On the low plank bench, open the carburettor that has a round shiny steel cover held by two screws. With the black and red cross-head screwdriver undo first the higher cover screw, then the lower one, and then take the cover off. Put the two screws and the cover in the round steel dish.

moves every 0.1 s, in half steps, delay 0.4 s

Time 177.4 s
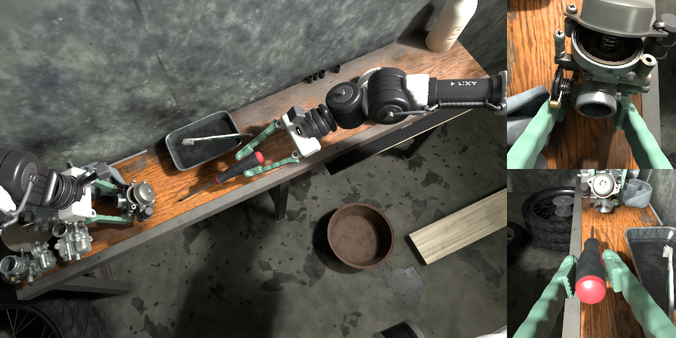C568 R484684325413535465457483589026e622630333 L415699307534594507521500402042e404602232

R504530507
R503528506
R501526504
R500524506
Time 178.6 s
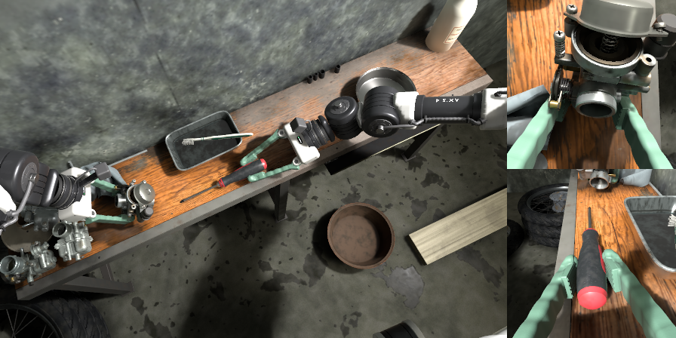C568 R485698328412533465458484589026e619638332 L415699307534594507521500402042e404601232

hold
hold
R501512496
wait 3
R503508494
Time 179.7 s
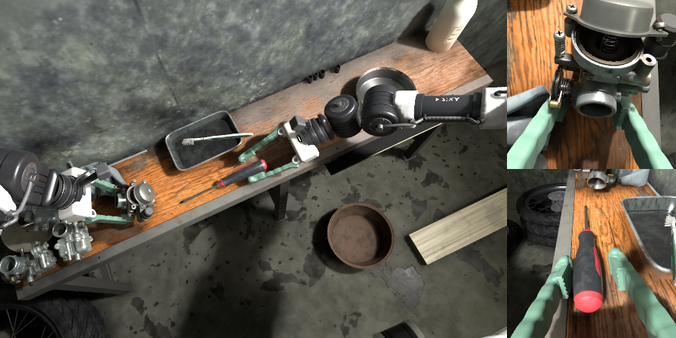C568 R484698329412533465458484589039e619638332 L415699307534594507521500402042e404602232

R493450496492504497500
R489456494483510494500
R483466492477516492500
R480474489473518490500
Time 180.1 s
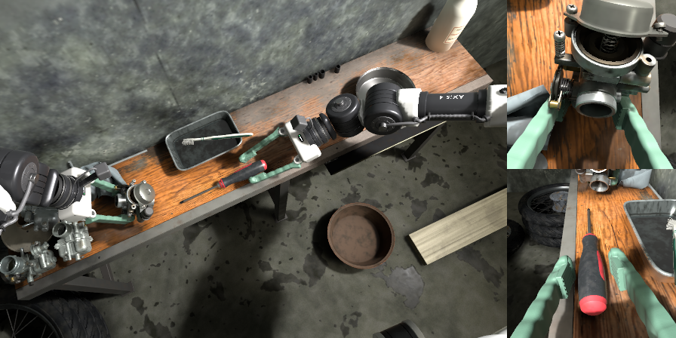C568 R485696328413534465458485589040e621636332 L415699307534594507521500402042e404601232

R479478487472518492500
R479478487472518492500
R479480487470518490500e493498501
R479480487470518490500
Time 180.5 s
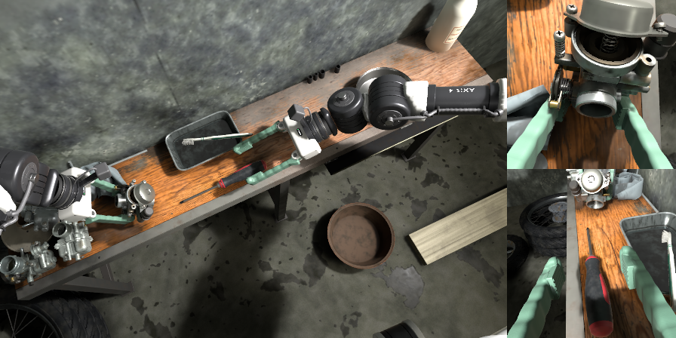C568 R483685327411533468465497594065e623633333 L415699307534594507521500402042e404602232

R477480489470520490500
R477482489472520489500
R474484489472518489500
R472488489470518490500
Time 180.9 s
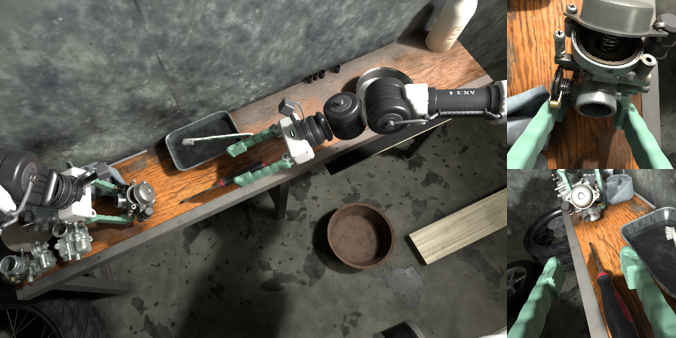C568 R479680324410533473479520596065e622633333 L415699307534594507521500402042e404602232

R469496489470520490500
R470496490470520490500
R469496489470518490500
R467496490473518490500
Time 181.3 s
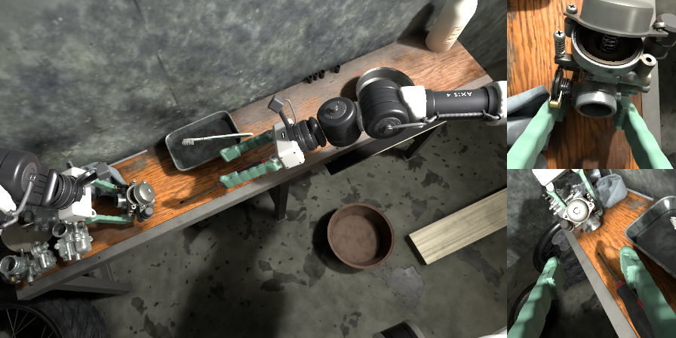C568 R473676321409535479495542591065e619634333 L415699307534594507521500402042e404602232

R469498489472520489500
R470496490470520490500
R469498489470518490500
R467496490472518489500e460494497
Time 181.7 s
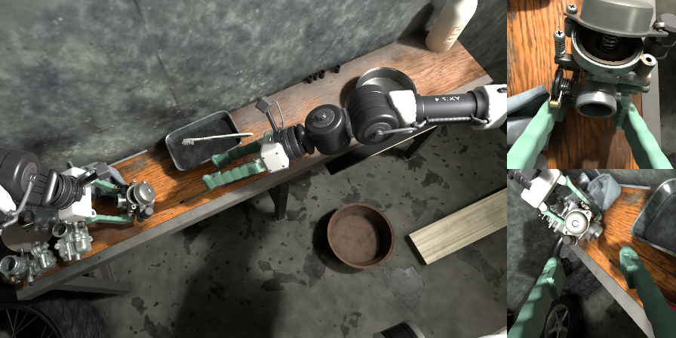C568 R467674319409537484511561578065e613636332 L415699307534594507521500402042e404602232

R467496490472520489500e460492497
R469494489473520490500
R469498489470520490500
R470498490470518490500
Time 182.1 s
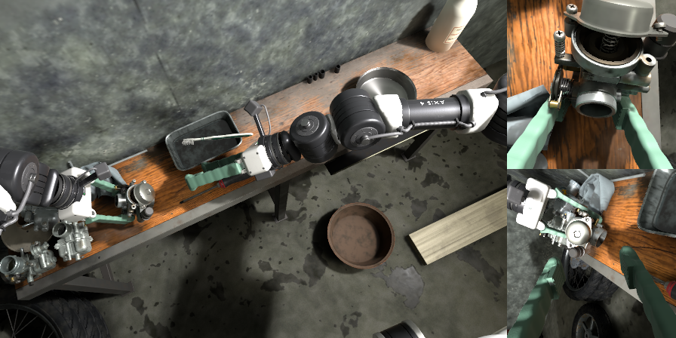C568 R460674316410541488526576560065e606638331 L415699307534594507521500402042e404602232

R469498489472518489500
R467500490472520489500
R465502490473520490500
R460512492473518490500
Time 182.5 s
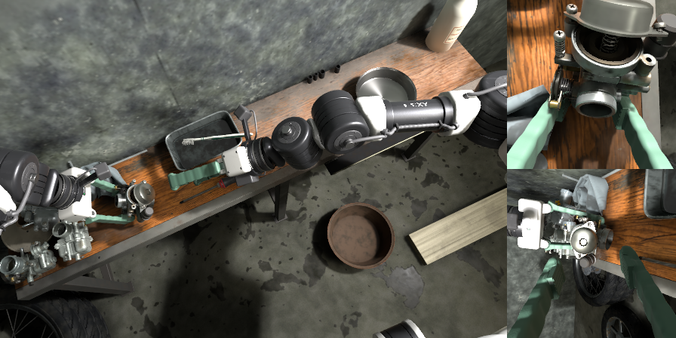C568 R454672314411545491538583541065e597637330 L415699307534594507521500402042e404602232

R458518495475516492500
R460520497479514493500
R467518499483512494500
R480510500
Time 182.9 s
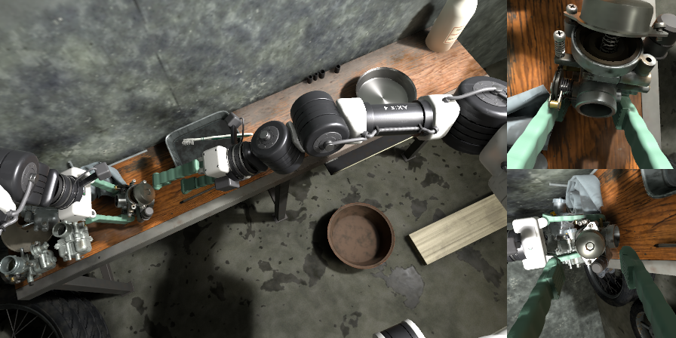C568 R446672312414551494550586512065e587637328 L415699307534594507521500402042e404602232

R494502500499502499500
R500500500
L501508499
hold
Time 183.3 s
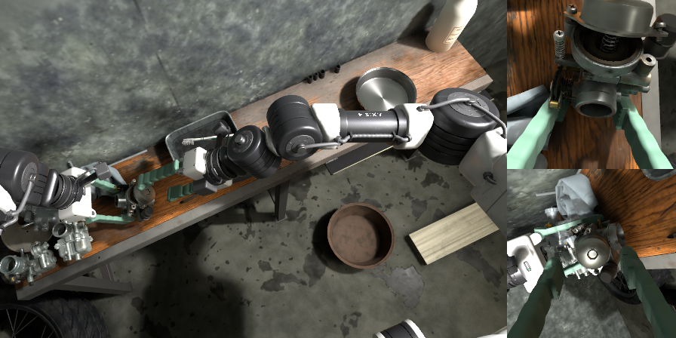C568 R438676311416554494554584494065e577639324 L415699307534594507521500402042e404602232

R499502501500500500495
R490508501501500501500
R483514500
R482516499503500500500
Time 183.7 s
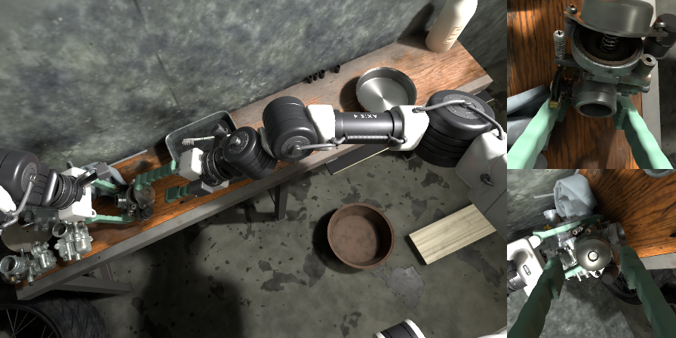C568 R437676310417555494555583491065e576638323 L415699307534594507521500402042e404602232

R480516500
R482514499500500500500
R486510500
R492506500
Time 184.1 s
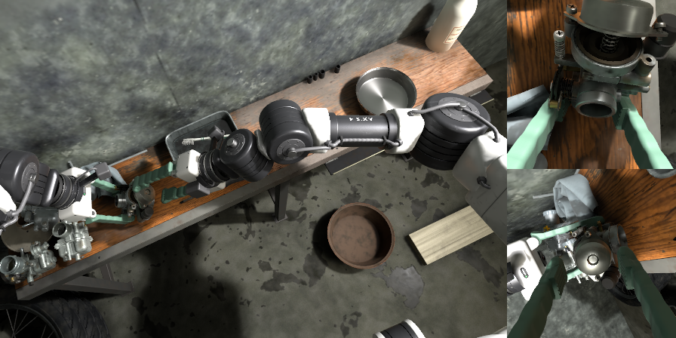C568 R434678310416554494555583492060e575639322 L415699307534594507521500402042e404601232

R494506500
Re499494501
hold
hold
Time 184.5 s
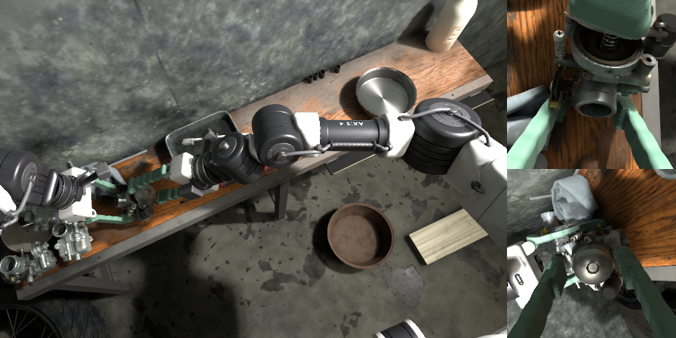C568 R431680310416554495555583492060e571640320 L415699307534594507521500402042e404601232

R500500500500500500460
R500500500500500500460
R500500500500500500460
R500500500500500500460
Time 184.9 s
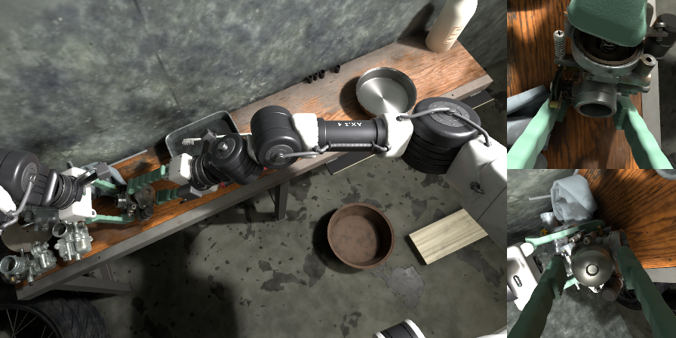C568 R430681310416554495555583492060e571639320 L415699307534594507521500402042e404602232

R499500501500500500490
R499502501500500500490
R500502500500500500490
R500502500
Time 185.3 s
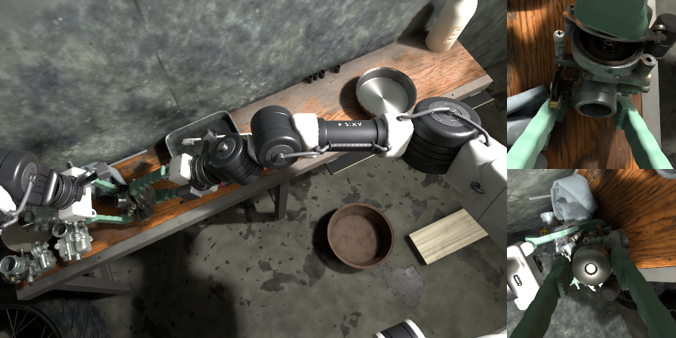C568 R431681310416554495555583492045e571639320 L415699307534594507521500402042e404602232

hold
hold
hold
hold
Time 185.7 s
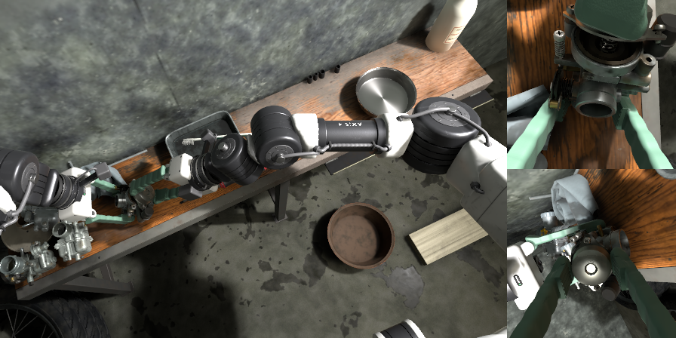C568 R431681310416554495555583492045e571639320 L415699307534594507521500402042e404602232

R500500500500500497500
R499500499501500490500
R497498500503500486500
R500496500504500482500
R500498500506500477500
R500498500504500476500
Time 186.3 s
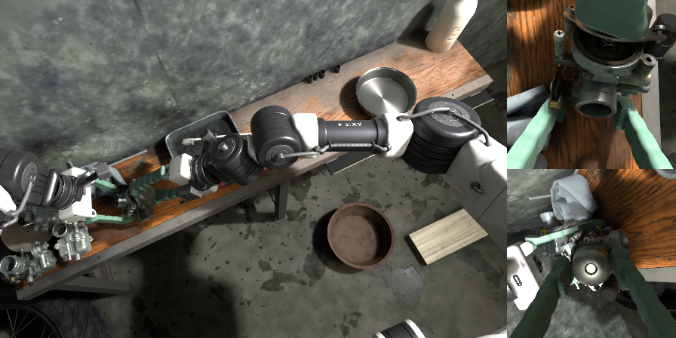C568 R431681310416554495555583492045e571639320 L415699307534594507521500402042e404602232

R500496500506500477500
R501496501504500479500
R503494503504500482500
R504492501504500484500
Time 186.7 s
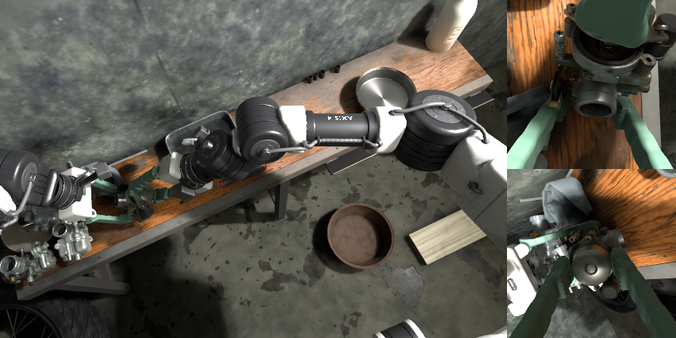C568 R431680310423564496564577494045e564631319 L415699307534594507521500402042e404602232

R506492503503500489500
R506492500501500493500
R506492503500500494500
R504490501
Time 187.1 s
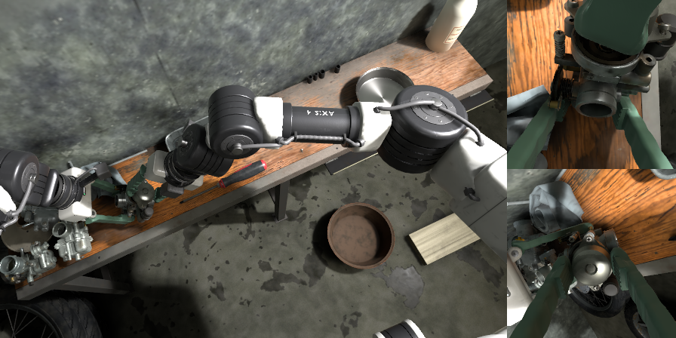C568 R431679310435576498576565497045e555621314 L415699307534594507521500402042e404602232

R507492501
R506492503
R506492503
R504492501
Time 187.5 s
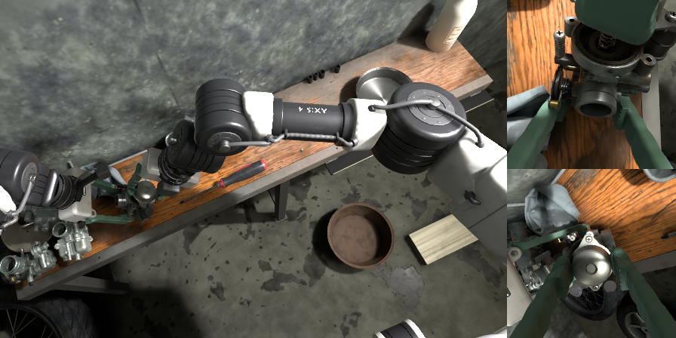C568 R432677310441580499580559498045e551616312 L415699307534594507521500402042e404602232

R506492503
R504494501
R501498501
hold
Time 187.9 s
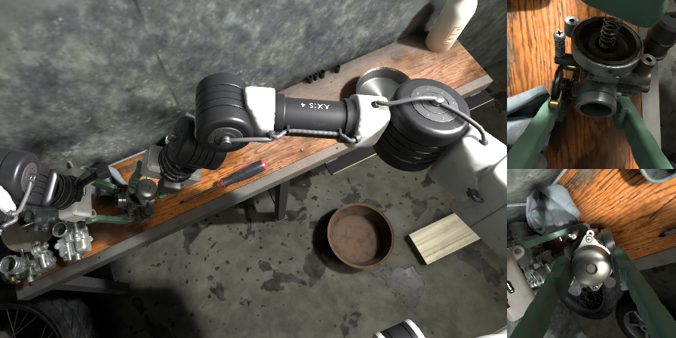C568 R434675311441581499581559498045e552615313 L415699307534594507521500402042e404602232

hold
R501496501
R506490503
R514484506501500499500
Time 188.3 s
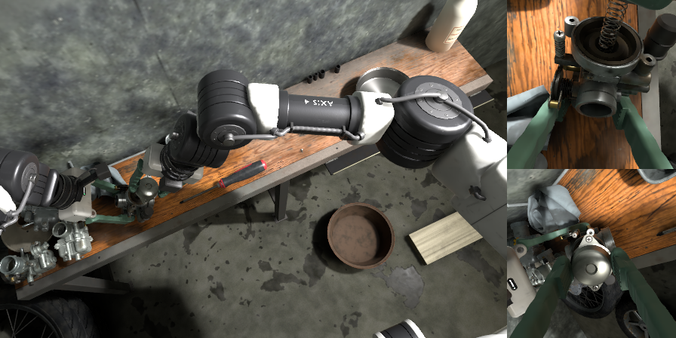C568 R434674311441581499581559498045e553615313 L415699307534594507521500402042e404602232

R523478508504500496500
R533476513508500491500
R544476518513500487500
R552476524518500482500
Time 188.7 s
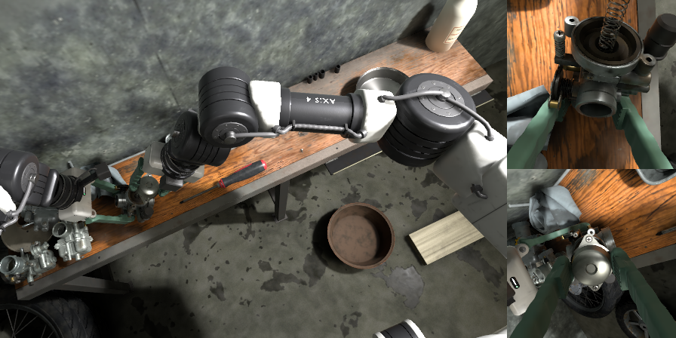C568 R436672311441581499581559498045e554614314 L415699307534594507521500402042e404602232

R557478528523500477500e500436494
R560482531524500476500e501416490
R564484532524500476500e503412489
R569486535520500477500e514422491 L500504500497498506500
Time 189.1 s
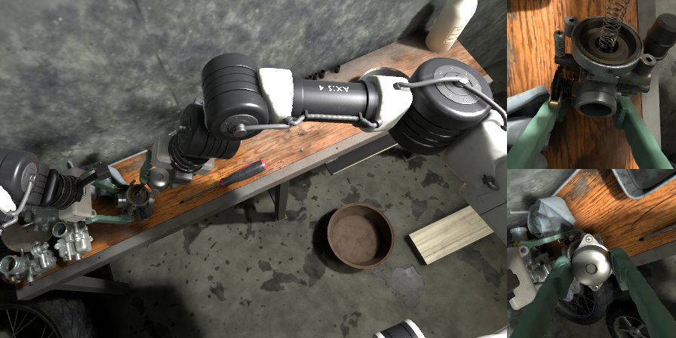C568 R444667315447584506585553502045e556609316 L415699307534594507521500402042e404602232

R575490538515500482500e527444504 L499502499494496511500e504496504
R584494543511500486500e545456517 L497498497494496514500e506482508
R589502543508498489500e561462527 L494494497494496514500
R591502545506498491500e569474532 L496494499494496517500
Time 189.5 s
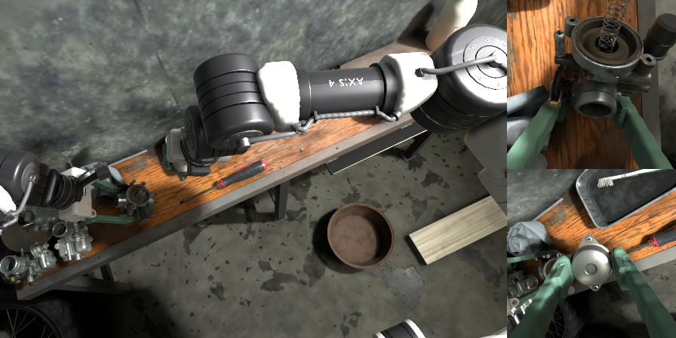C568 R457663321461590522592537511045e558593315 L415699307534594507521500402042e404601232

R594504545503500492500 L499492499493494518500
R596504548503500492500 L499492499493494521500
R595504546504498493500 L497492500493494521500
R595504546504498493500 L499492499492494523500
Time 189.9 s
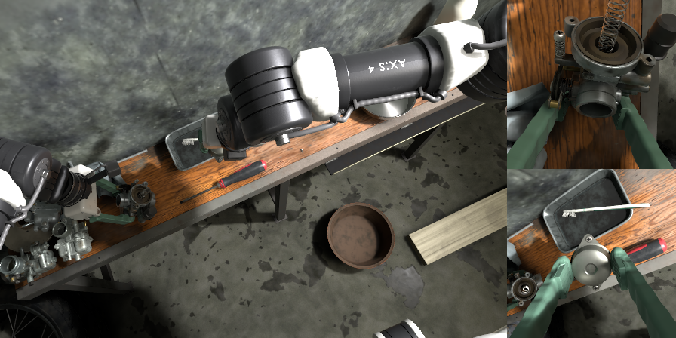C568 R476662330470591529595527514045e568582318 L414698306522597504524499403042e405598234

R595504546503500494500e581494521 L497492500492494523500
R595504546501500493500 L497490503492494523500
R595504546503498492500 L499488504490494524500
R595506546504498493500 L497488506492494525500
